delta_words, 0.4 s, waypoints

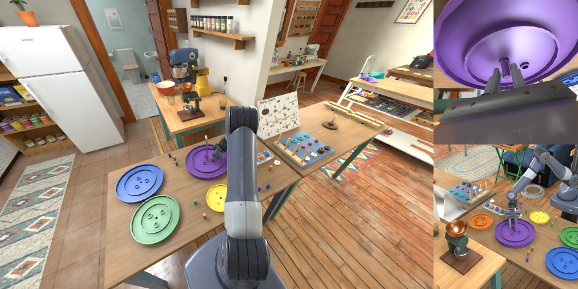R -25 697 646, -46 87 18, -38 0 -93, 26. Base. Head -30 42. Camera 749, 0 67 74, 100 0 0

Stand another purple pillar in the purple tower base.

R right 24 up 34 near 8 tipaway 0 B500500501 E503501
